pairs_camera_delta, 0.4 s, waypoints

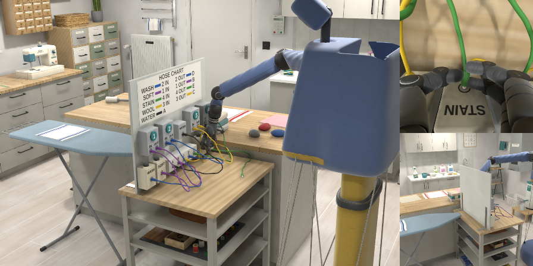R 49 99 3021, -17 92 35, -49 23 -84, 4, tips 0 -16 159, 15 7 161, -15 13 161. Base. Camera 1134, -2 -95 -32

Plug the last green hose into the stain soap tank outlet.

position x=-3 y=-1 z=+1 rotation rx=+0.0 ry=+0.1 rz=-0.1 grip=-4 thumb thumb_x=+0 thumb_y=+10 thumb_z=-6 index index_x=+0 index_y=-9 index_z=-6 middle middle_x=+0 middle_y=-9 middle_z=-5 | base forward=+0 left=+0 turn_left=+0.0
